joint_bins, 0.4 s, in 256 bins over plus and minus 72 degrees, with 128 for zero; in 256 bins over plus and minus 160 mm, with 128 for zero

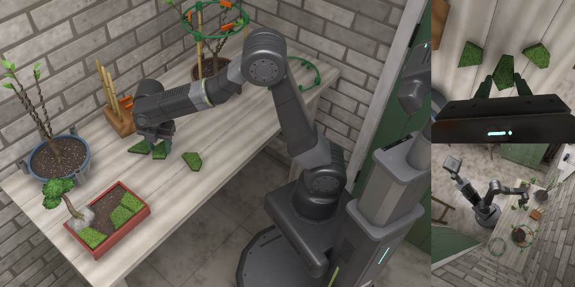R joints -56 34 81 0 65 -81, 397 384 79, 0 0 -100, -68 -73 0, 49. Torso joints 335. Base. Camera -442 607 1062, 59 -30 -75, -47 -88 -2

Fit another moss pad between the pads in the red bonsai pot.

115 132 117 128 135 191 109 128 128 128 128
